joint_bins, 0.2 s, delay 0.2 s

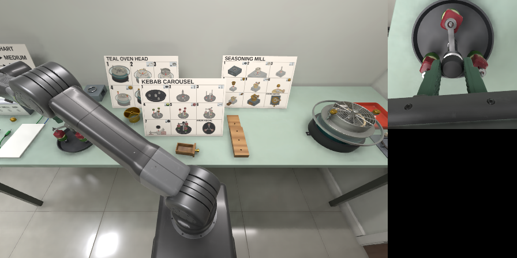R joints -64 66 30 0 83 -57, 440 625 1023, -1 0 -100, 86 50 0, 31. Torso joints 540. Base. Head 0 50. Camera -92 4 1577, 64 0 -77, 0 -100 0

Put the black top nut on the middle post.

128 127 130 128 127 128 58 128 128 128 128 128 128
